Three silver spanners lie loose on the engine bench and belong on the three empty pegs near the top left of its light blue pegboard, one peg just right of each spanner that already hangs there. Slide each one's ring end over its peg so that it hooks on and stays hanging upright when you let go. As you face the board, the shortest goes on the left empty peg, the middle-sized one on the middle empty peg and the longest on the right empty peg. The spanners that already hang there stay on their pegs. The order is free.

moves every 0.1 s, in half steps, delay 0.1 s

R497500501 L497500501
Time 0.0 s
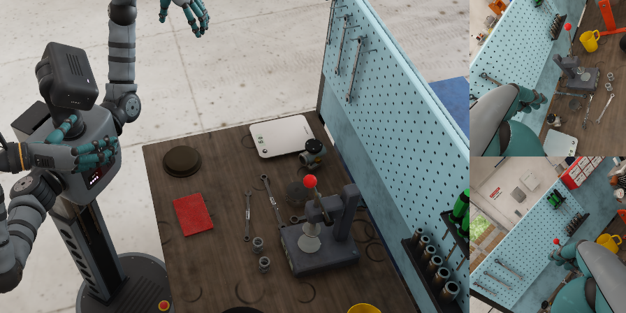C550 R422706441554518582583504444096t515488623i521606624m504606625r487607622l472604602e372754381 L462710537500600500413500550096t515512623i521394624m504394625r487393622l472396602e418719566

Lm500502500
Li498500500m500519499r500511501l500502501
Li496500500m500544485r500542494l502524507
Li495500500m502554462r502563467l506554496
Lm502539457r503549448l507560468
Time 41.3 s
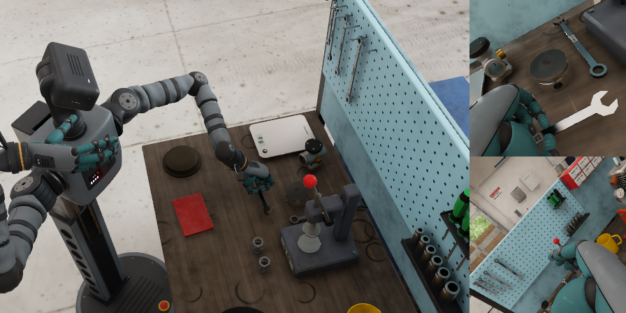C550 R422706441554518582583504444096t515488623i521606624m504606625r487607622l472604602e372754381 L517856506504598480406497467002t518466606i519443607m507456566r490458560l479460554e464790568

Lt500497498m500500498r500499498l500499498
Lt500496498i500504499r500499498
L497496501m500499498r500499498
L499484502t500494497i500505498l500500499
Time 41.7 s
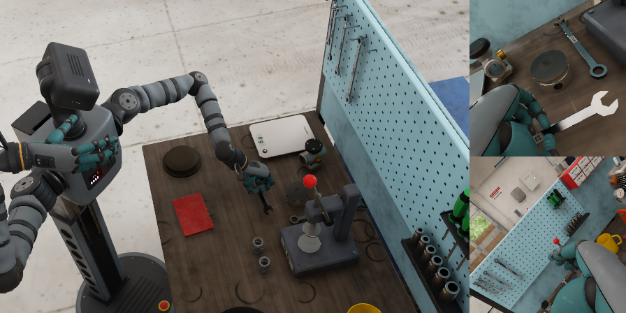C550 R422706441554518582583504444096t515488623i521606624m504606625r487607622l472604602e372754381 L517856506504598480406497467001t517466607i519444607m507455564r490457557l478459552e464790568

L502468501i501505498
L504446502505504498500m500500499r500500499
L508426502513508498500
L513420505521510495500
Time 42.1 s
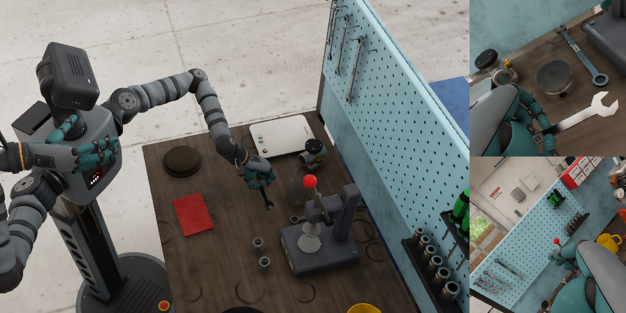C550 R422706441554518582583504444096t515488623i521606624m504606625r487607622l472604602e372754381 L518845507504599484405499470002t517466607i519444608m507455563r490457556l478459551e465787568

L519420508526514494500
L521424507531518494500
L525426509533518493500
L527430510532518492500e519480478
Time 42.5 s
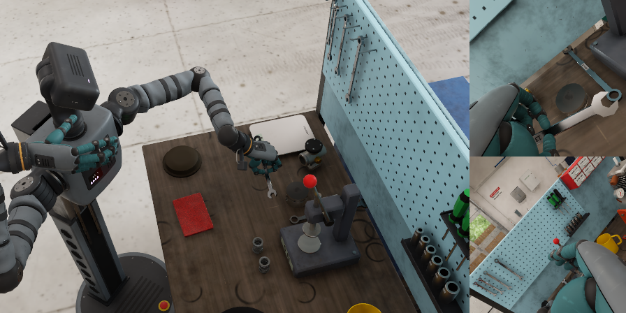C550 R422706441554518582583504444096t515488623i521606624m504606625r487607622l472604602e372754381 L523828509509599506402509482002t517466607i519444608m507455563r490457556l478459551e468783565

L528432511532518492500e518476480
L530434516533518493500
L530434516532518492500
L532436517532518492500
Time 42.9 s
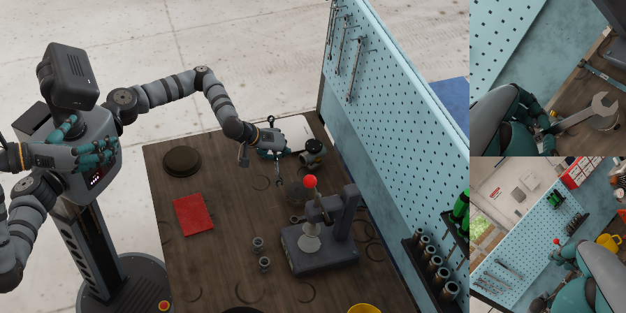C550 R422706441554518582583504444096t515488623i521606624m504606625r487607622l472604602e372754381 L530816513515596525401516497002t517466607i519444607m507455563r490457556l478459551e470780563

L531436519532518492500
L531436519532518492500
L530438521532518492500
L530438525532518492500
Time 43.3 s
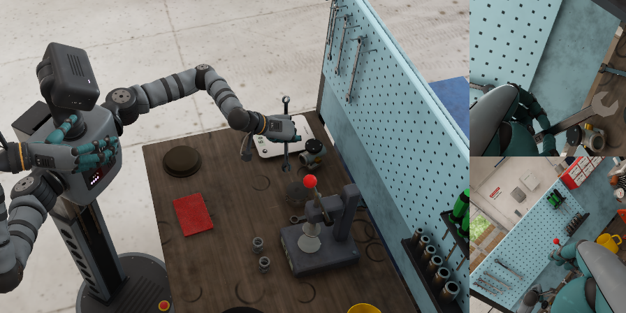C550 R422706441554518582583504444096t515488623i521606624m504606625r487607622l472604602e372754381 L538801517525586544403520515002t517466607i519444607m507455563r490457556l478459551e472776560

L527438526532518492500
L523438529533518493500
L522438530533518493500
L520438531532518492500
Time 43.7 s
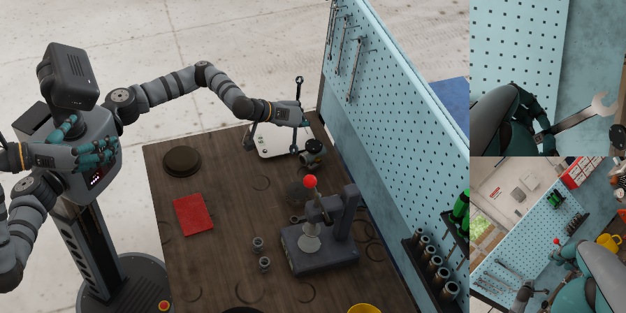C550 R422706441554518582583504444096t515488623i521606624m504606625r487607622l472604602e372754381 L545786525538570561408518535002t517466607i519444607m507455563r490457556l478459551e472772560

L516438534532518492500
L515438535532518492500
L512438536532518492500
L511438538532518492500e484484521
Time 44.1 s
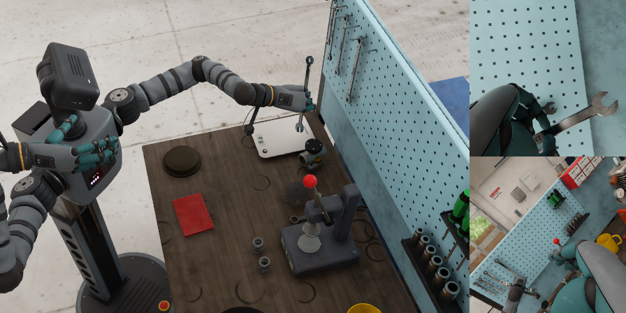C550 R422706441554518582583504444096t515488623i521606624m504606625r487607622l472604602e372754381 L550772533550551570415513551002t517466607i519444607m507455563r490457556l478459551e469769564

L512438541532518492500
L517442541532518492500
L520448538532518492500
L528456533526514494500
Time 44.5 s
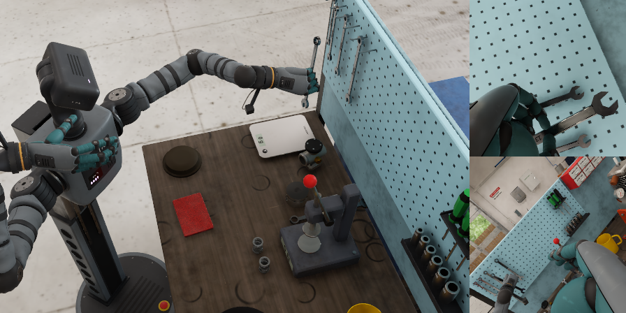C550 R422706441554518582583504444096t515488623i521606624m504606625r487607622l472604602e372754381 L554760541561534572422505563002t517466607i519444607m507455563r490457556l478459551e467767567

L531464526521512495500
L524478515514508496500
L514488508506504497500
L505492503
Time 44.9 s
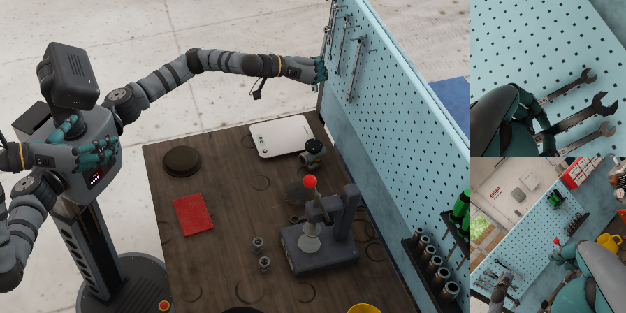C550 R422706441554518582583504444096t515488623i521606624m504606625r487607622l472604602e372754381 L561753546567522571427498569001t517466607i519444607m507455563r490457556l478459551e466766568

hold
hold
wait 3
L495500497
hold
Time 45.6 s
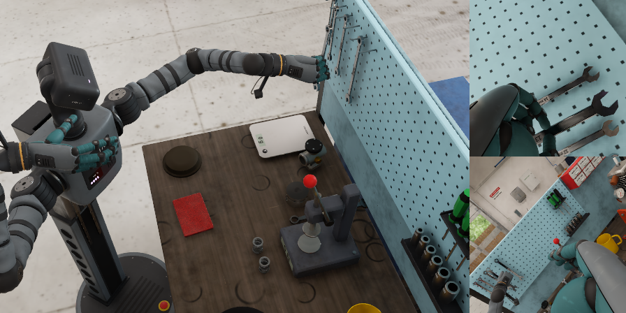C550 R422706441554518582583504444096t515488623i521606624m504606625r487607622l472604602e372754381 L561753546567521571428498569001t517466607i519444607m507455563r490457556l478459551e466766568

hold
hold
L502498501
L509498505
L519500508
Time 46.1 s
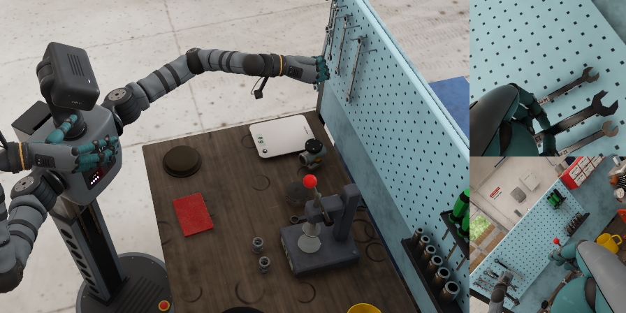C550 R422706441554518582583504444096t515488623i521606624m504606625r487607622l472604602e372754381 L562753546567521571428498569001t517466607i519444607m507455563r490457556l478459551e467766567

L524502511
L525502509t501493497i500504499
L520502509
L515500506
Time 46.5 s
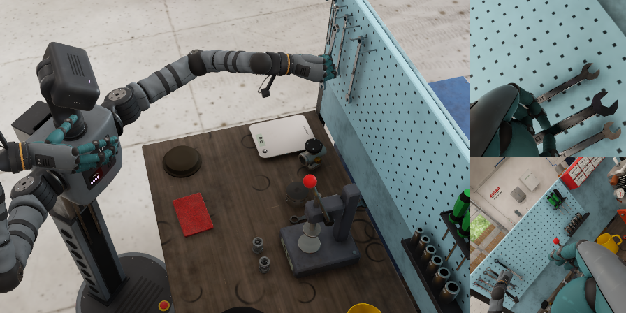C550 R422706441554518582583504444096t515488623i521606624m504606625r487607622l472604602e372754381 L568754549567522571427498569001t518466607i519444608m507455563r490457556l478459551e468766565

L512498504
L508498502
L508500502
L508500502
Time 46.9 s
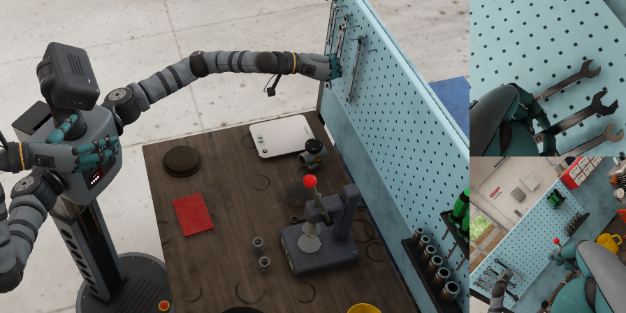C550 R422706441554518582583504444096t515488623i521606624m504606625r487607622l472604602e372754381 L571754550567522571428498569001t518466607i519444608m507455563r490457556l478459551e469766564

L508500502
L508502502
L508502502
L506502501
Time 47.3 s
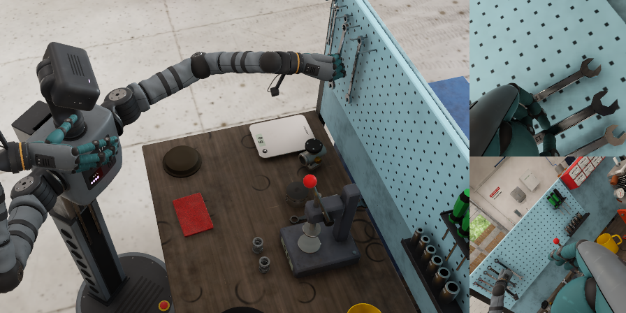C550 R422706441554518582583504444096t515488623i521606624m504606625r487607622l472604602e372754381 L574755550567522571428498569001t518466607i519444608m507455563r490457556l478459551e471766562

L506504501
L503504499
L500502500
L497500501
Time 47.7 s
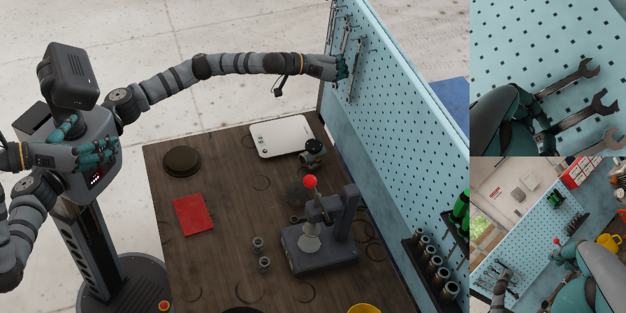C550 R422706441554518582583504444096t515488623i521606624m504606625r487607622l472604602e372754381 L576756551567522571428498569001t518466607i519444608m507455563r490457556l478459551e471766561

hold
hold
Lt501495497i501503499
Lt500498499i500501500
Lt500501500i500499500
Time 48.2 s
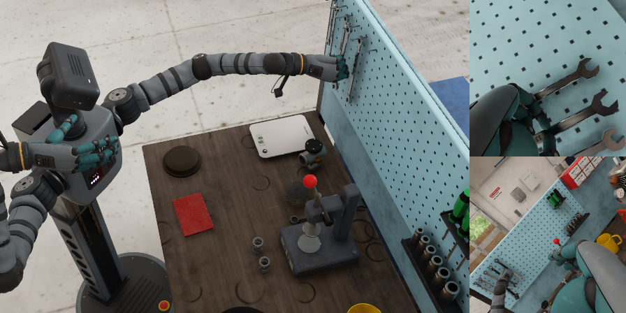C550 R422706441554518582583504444096t515488623i521606624m504606625r487607622l472604602e372754381 L576756551567521571428498569001t518466607i519444608m507455563r490457556l478459551e471766561

hold
Lt500502500i500498500
Lt500503501i500497500
Lt500506500i499493500m500501502r500501501l500501501
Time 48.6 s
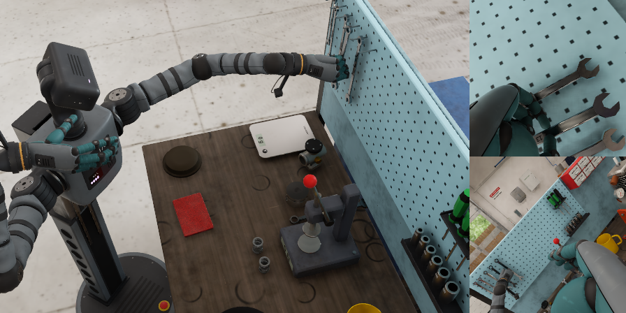C550 R422706441554518582583504444096t515488623i521606624m504606625r487607622l472604602e372754381 L576756551567521571428498569003t518467607i519443608m507455563r490457556l478459551e471766561

Li499492500m500501506r500501504l501502503
Lt500502499m500502507l501502505
Lt500500499m500501507r500501507
Lm500500505
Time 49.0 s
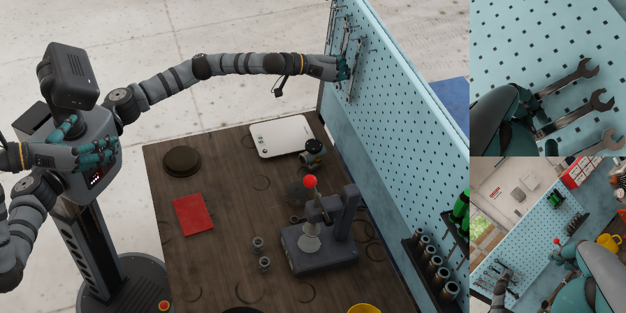C550 R422706441554518582583504444096t515488623i521606624m504606625r487607622l472604602e372754381 L576756551567522571428498569012t518472607i518434608m507457569r490459560l479461555e471766561

Lm499499504r500501504l500500502
hold
Lm500500501r500500501l500500502
hold
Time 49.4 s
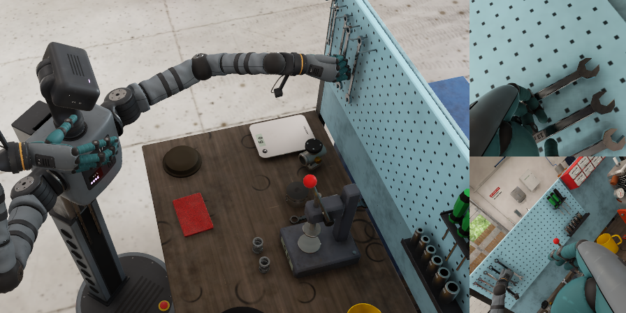C550 R422706441554518582583504444096t515488623i521606624m504606625r487607622l472604602e372754381 L576756551567522571428498569012t518472607i518434608m506456574r490460565l479461558e471766561

L494500499t500501500l500500502
L484500496
L471502491
L449508477497498501500
L432516466494494503500
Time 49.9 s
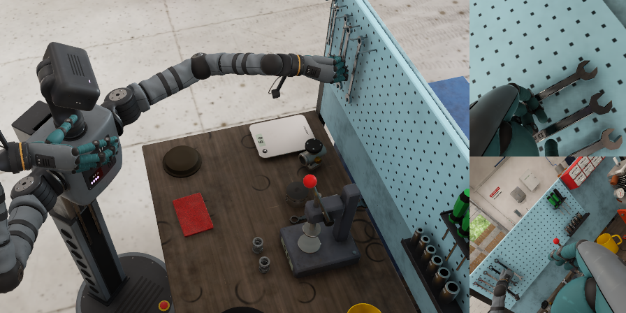C550 R422706441554518582583504444096t515488623i521606624m504606625r487607622l472604602e372754381 L572757549567522571427498569013t518473607i518434608m506457574r490460566l478461560e469767564

L425528453485488506500
L428540445480484507500e501500498
L436550438477482508500
L444556436477482508500
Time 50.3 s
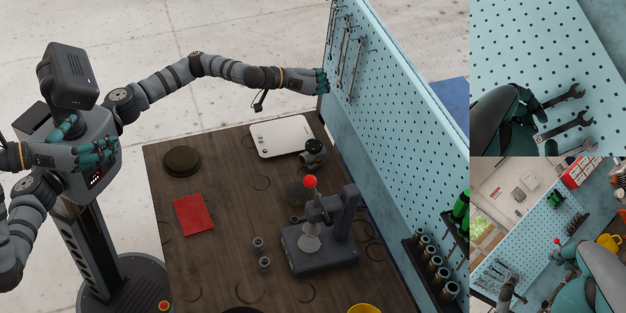C550 R422706441554518582583504444096t515488623i521606624m504606625r487607622l472604602e372754381 L557765539560532573422503562013t518473607i518434608m506457574r490460566l478461560e468768565

L454564434476482510500
L461568433475480509500
L467572434475480509500
L471574436476482510500
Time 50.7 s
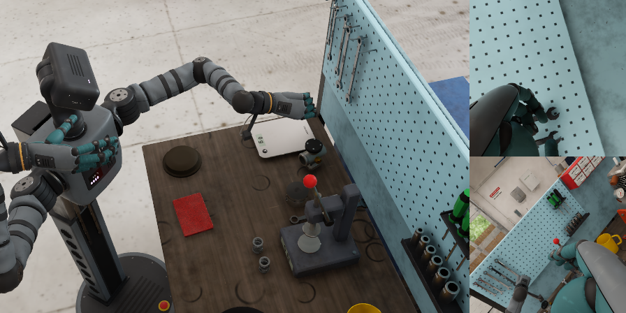C550 R422706441554518582583504444096t515488623i521606624m504606625r487607622l472604602e372754381 L548778526548547574415507551013t518473607i518434608m506457574r490460566l478461560e472770560

L476576439476482510500
L481578439475482509500
L484582441475482509500e519524444
L487582445477482508500e515524447
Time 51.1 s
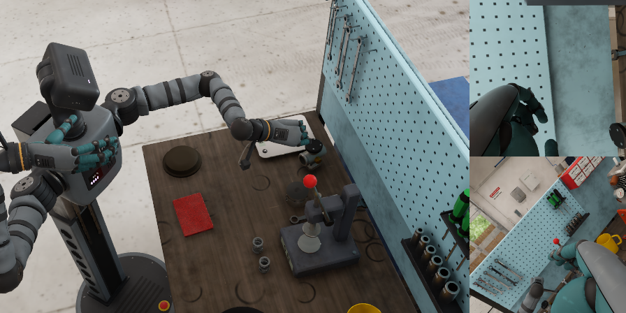C550 R422706441554518582583504444096t515488623i521606624m504606625r487607622l472604602e372754381 L542798511533565568407509536013t518473607i518434608m506457574r490460566l478461560e478776546

L487584448477482508500e512528449
L489586449475482509500
L493586453475482509500
L494590456476482507500
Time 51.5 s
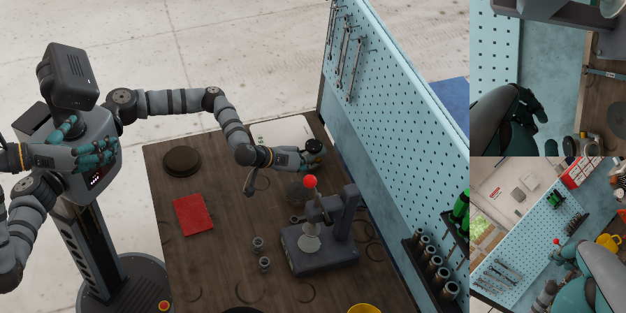C550 R422706441554518582583504444096t515488623i521606624m504606625r487607622l472604602e372754381 L540818498519579559402508520013t518473607i518434608m506457574r490460566l478461560e480784536

L497592460476482507500
L497592464476482507500
L497590471477484508500
L500582479478486506500
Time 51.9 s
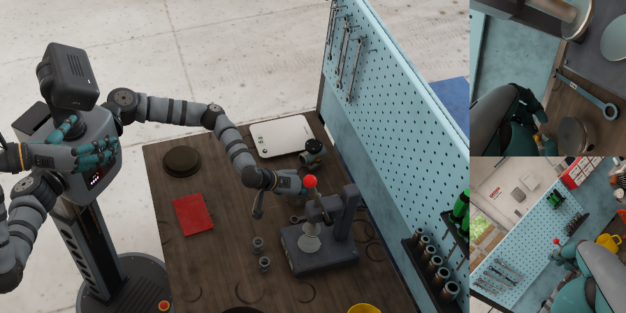C550 R422706441554518582583504444096t515488623i521606624m504606625r487607622l472604602e372754381 L539839489506589546400504505013t518473607i518434608m506457574r490460566l478461560e478793527

L499570488484490505500
L498558495489492503500
L496540498493494501500e496510486
L498522499496498500500
